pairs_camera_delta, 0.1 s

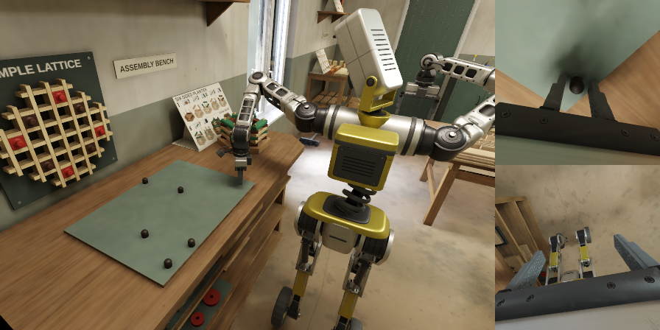R 699 -217 1115, -3 87 49, 88 26 -39, 110. L -31 60 1123, -3 87 50, -3 -50 87, 36. Base. Camera 632, 3 -87 -49

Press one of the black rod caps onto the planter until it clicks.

R: position x=+0 y=+0 z=+0 | L: position x=+0 y=+0 z=+0 rotation rx=+0.0 ry=+0.0 rz=+0.0 | base forward=+0 left=+0 turn_left=+0.0
